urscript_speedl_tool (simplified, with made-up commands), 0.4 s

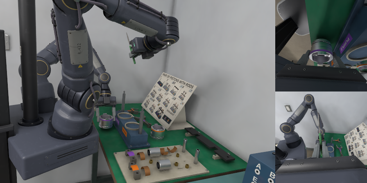R -11 66 834, -46 44 77, 84 -5 53, 7. L -124 430 993, 18 86 -47, 94 0 35, 72. Base. Camera 484, 3 25 97, 100 -10 0

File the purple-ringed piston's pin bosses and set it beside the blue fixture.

right: speedl(in_tool([-0.004, 0.001, -0.006, 0.00, -0.02, 0.11]), a=5)
right: rq_move(255)
left: speedl(in_tool([0.000, 0.000, 0.000, 0.00, 0.00, 0.00]), a=5)
left: rq_move(110)
set_base([0.000, 0.000, 0.000])
